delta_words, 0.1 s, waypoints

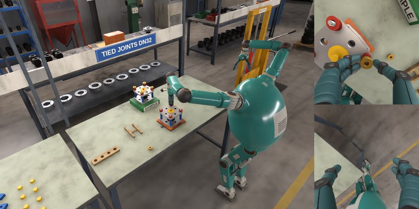R 751 891 1823, 1 100 0, 100 -1 -3, 121, tips 0 -70 145, 12 68 146, -12 68 147. L 67 967 1419, 0 100 1, 6 -1 100, 28, tips 0 23 144, 12 -22 146, -12 -22 146. Base. Camera 1111, -3 57 82, 100 5 0

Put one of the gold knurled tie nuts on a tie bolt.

R right 0 ccw 1 close 1t500499500i500500500m500500500 L left 1 ccw 41 close 1t500500500i500500500m500500500 B500500500
